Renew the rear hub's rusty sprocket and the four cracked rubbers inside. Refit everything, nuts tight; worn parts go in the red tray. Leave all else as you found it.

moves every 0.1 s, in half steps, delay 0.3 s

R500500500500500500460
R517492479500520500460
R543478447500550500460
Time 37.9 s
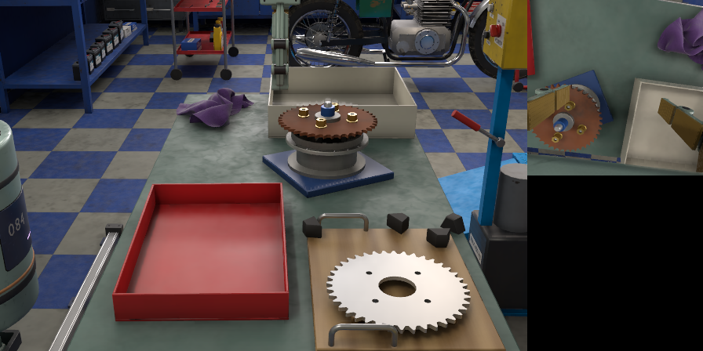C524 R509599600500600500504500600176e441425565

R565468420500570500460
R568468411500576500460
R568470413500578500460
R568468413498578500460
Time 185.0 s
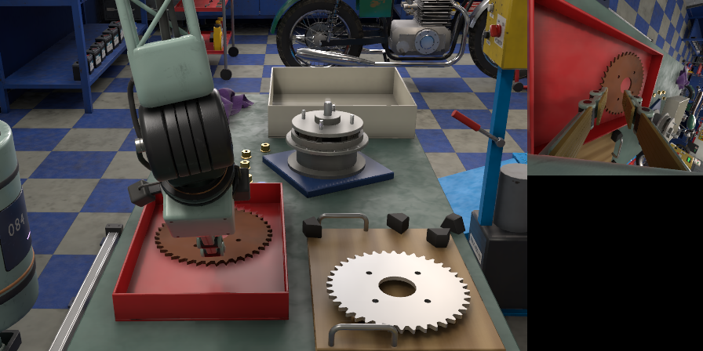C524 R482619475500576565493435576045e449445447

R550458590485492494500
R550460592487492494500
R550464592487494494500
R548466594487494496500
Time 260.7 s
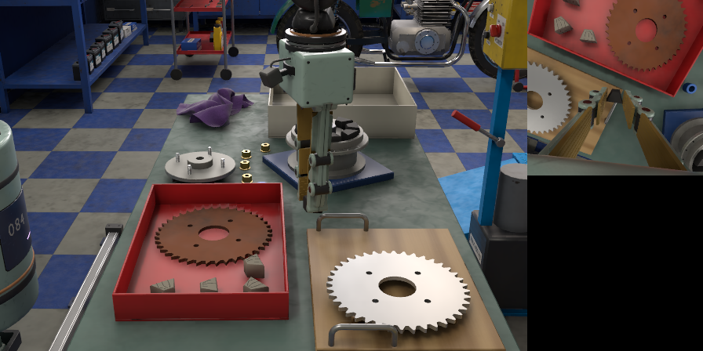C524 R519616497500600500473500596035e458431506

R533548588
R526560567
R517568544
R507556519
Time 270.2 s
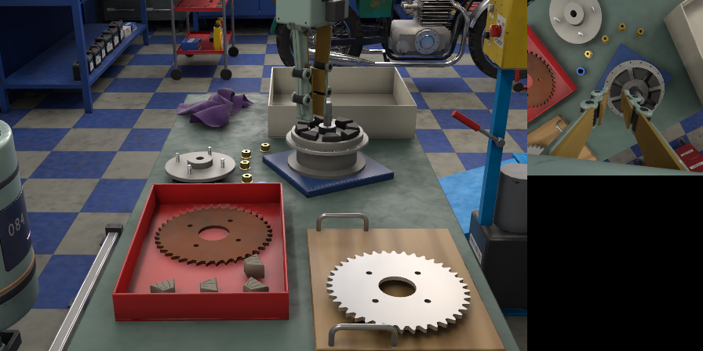C524 R523598559501600500567499575029e446423542

R408534508500444502500
R398550509500440502500
R398548509500440502500
R396546507500438502500
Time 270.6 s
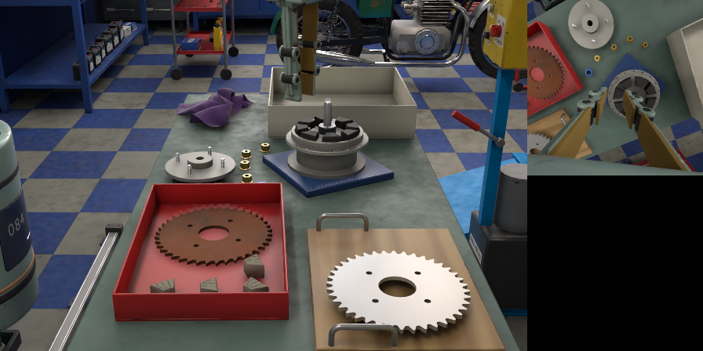C524 R512594560501600500549500587051e438418542

R398548507500438502500
R398548507498438502500
R398548509499440504500
R398548509501440504500
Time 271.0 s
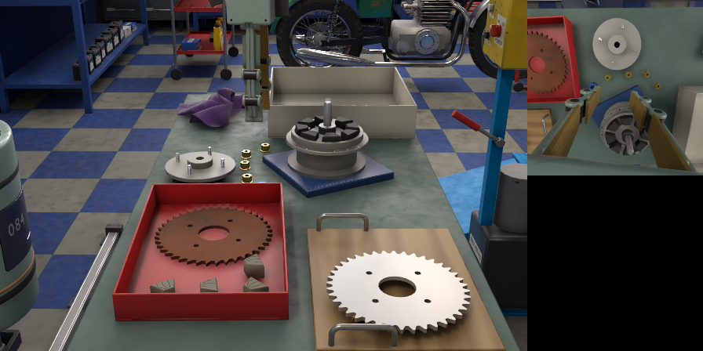C524 R494602562502600500512500599065e435417544

R410542505501446504500
R448524502501468504500
R482508501
hold
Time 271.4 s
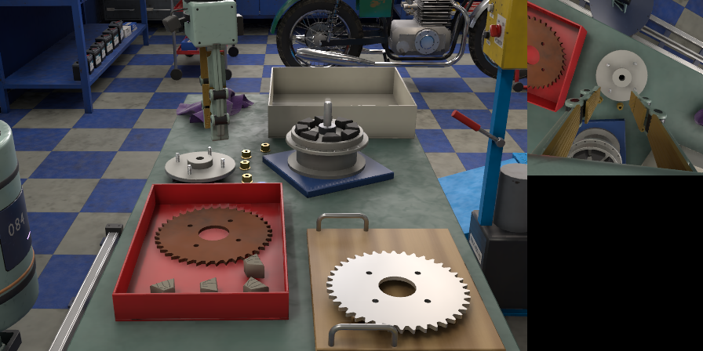C524 R471614564502600500464501593065e434418551

hold
hold
R504526501
R505550503500502500500
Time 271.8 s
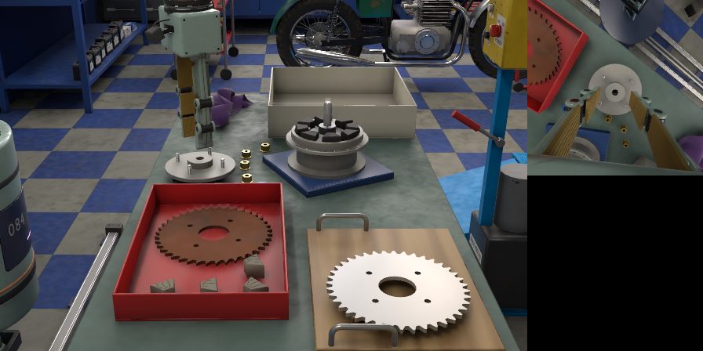C524 R466616564501600500455500590065e434418551

R505554503
R500538502
R500526500
R500526500
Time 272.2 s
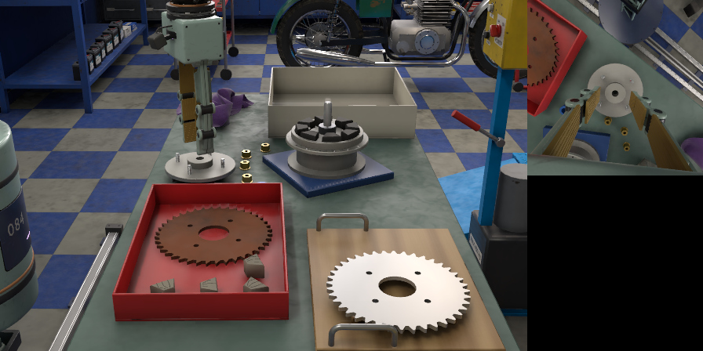C524 R467622564500600500456500590065e443424555

hold
R498504500
hold
R500500500500500500477
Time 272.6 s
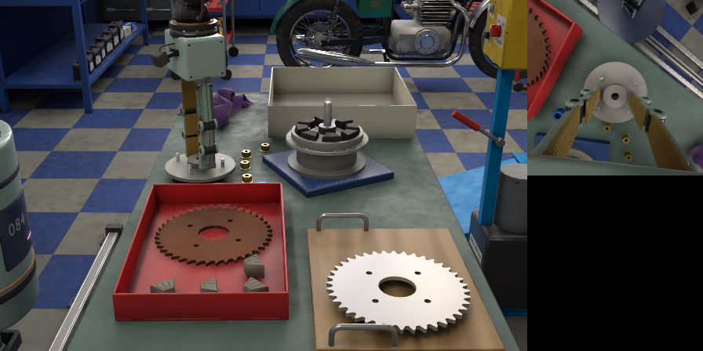C524 R467628564500600500456500590065e448427557

hold
hold
hold
hold
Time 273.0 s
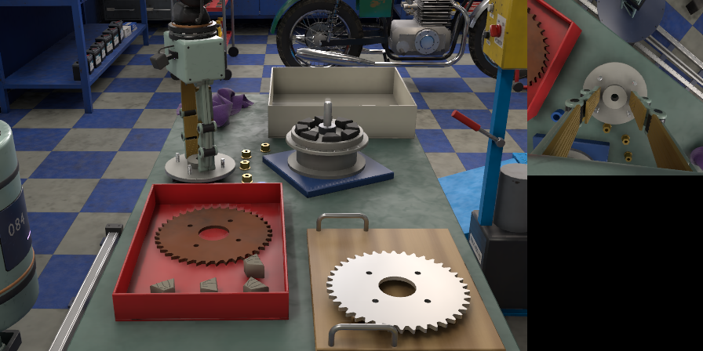C524 R467628564500600500456500590062e448427557

hold
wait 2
R502472500
R506444501
R520422501
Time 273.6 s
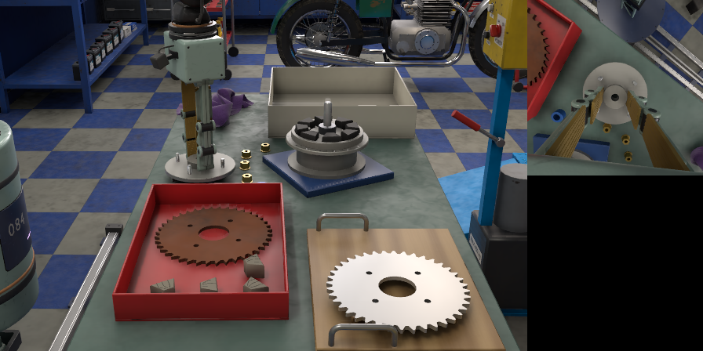C524 R467628564500600500456500590051e448427557

R545418503
R567420504500502500500
R582422506
R590428507
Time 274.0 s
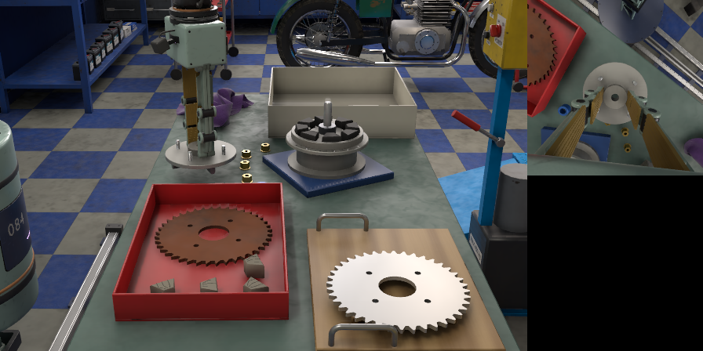C524 R470617564500600500456500590051e436419551

R592432507
R594436508
R596440508
R598442508
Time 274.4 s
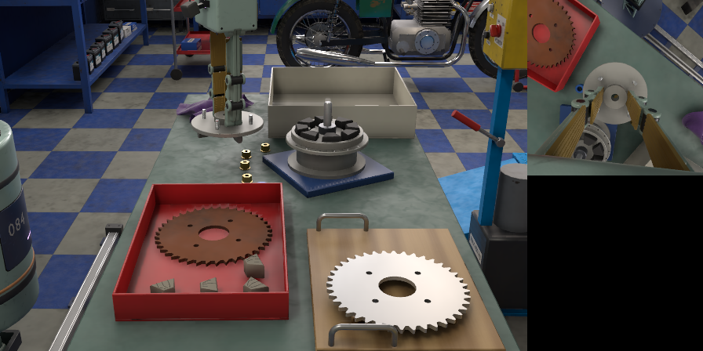C524 R486602565498600500457499590051e431415546

R600448507
R604454509
R604462509
R600478507
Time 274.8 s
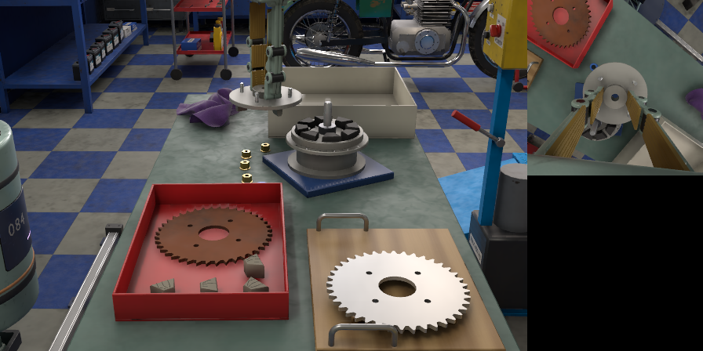C524 R503591567498600500457500590051e432416544

R590502507
R559538503
R522560501
R500548500
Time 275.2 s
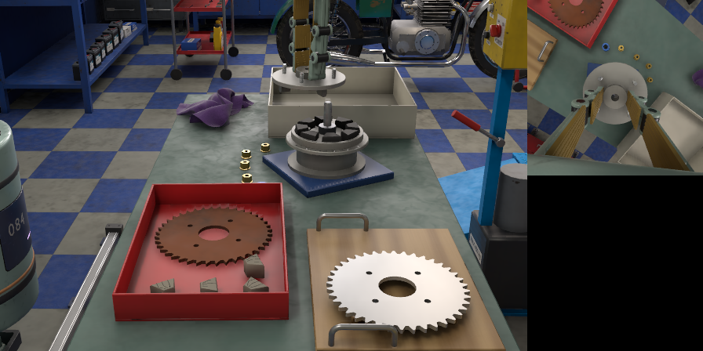C524 R527583569498600500457500590051e444422545

hold
R496496501500498500500
R498498500500498500500
hold
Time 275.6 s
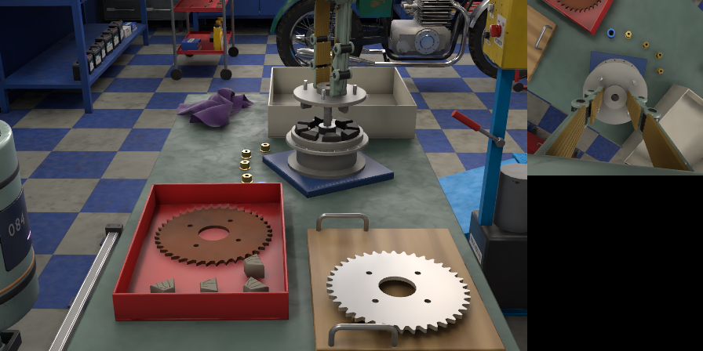C524 R532593569500600500457500590051e450426546

hold
R498506500
R498516500
R498526500500498500500
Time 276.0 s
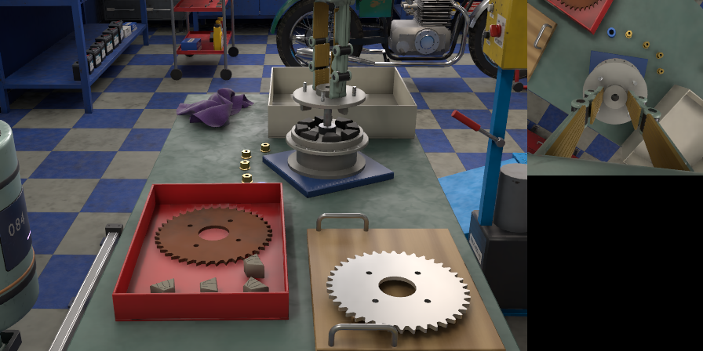C524 R532593569500600500456500590051e450426546

R498528500
R500532498
R500532500
R500528500
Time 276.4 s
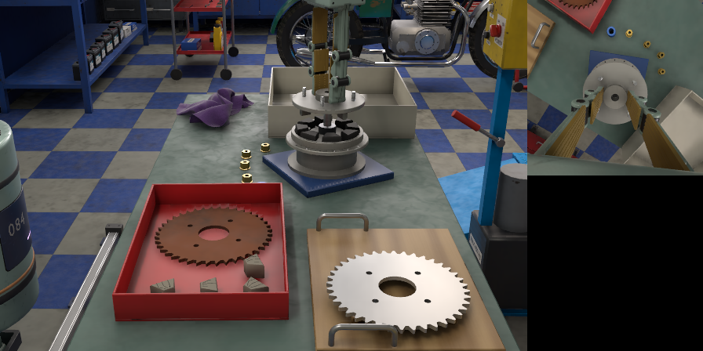C524 R531596569500600500456500590051e451427547

R500524500
R500522500
R500518500
R500510500
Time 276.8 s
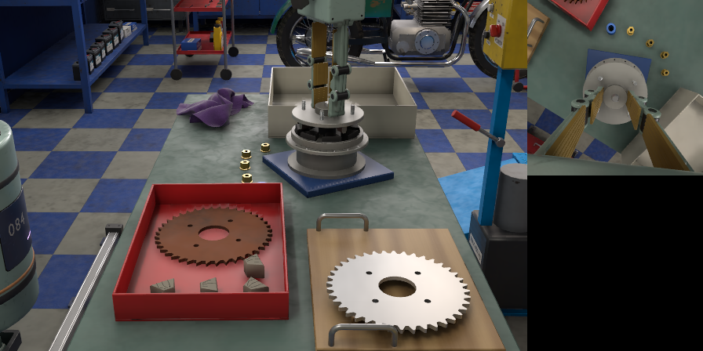C524 R531603569500600500456500590051e455430548

hold
hold
R500500500500500500515
hold
